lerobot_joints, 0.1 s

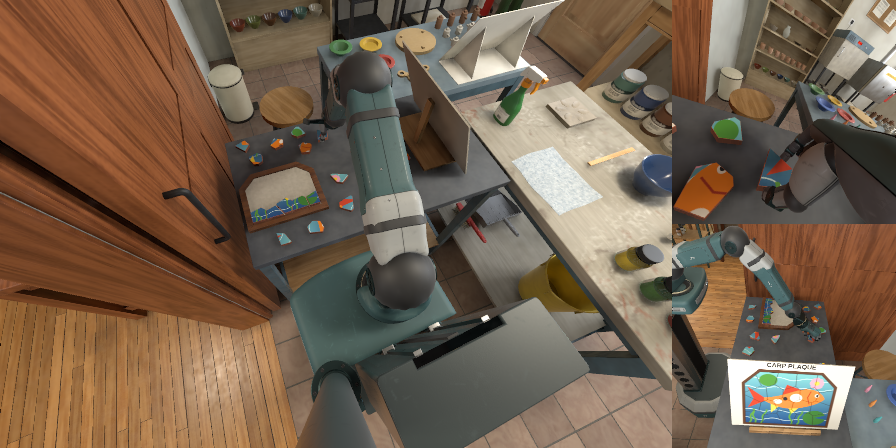R joints 12 60 85 -3 20, 723 -109 39, 10 20 -98, 89 -47 -1, 26, tips 15 18 124, 15 74 125, 6 44 66. Torso joints 727. Base. Camera -3 148 817, 40 -17 -90, -40 -92 0
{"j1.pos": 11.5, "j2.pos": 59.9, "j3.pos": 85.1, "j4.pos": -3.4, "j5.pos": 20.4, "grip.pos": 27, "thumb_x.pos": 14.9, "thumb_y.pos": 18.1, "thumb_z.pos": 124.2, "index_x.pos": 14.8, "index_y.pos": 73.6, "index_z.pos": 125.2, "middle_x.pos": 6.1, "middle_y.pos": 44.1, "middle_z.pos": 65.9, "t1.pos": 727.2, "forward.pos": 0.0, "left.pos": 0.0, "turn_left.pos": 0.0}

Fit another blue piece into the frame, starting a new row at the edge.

{"j1.pos": 8.9, "j2.pos": 55.6, "j3.pos": 91.5, "j4.pos": -4.6, "j5.pos": 22.5, "grip.pos": 12, "thumb_x.pos": 15.4, "thumb_y.pos": 24.6, "thumb_z.pos": 123.4, "index_x.pos": 15.5, "index_y.pos": 67.4, "index_z.pos": 124.4, "middle_x.pos": 6.1, "middle_y.pos": 44.0, "middle_z.pos": 64.9, "t1.pos": 727.2, "forward.pos": 0.0, "left.pos": 0.0, "turn_left.pos": 0.0}
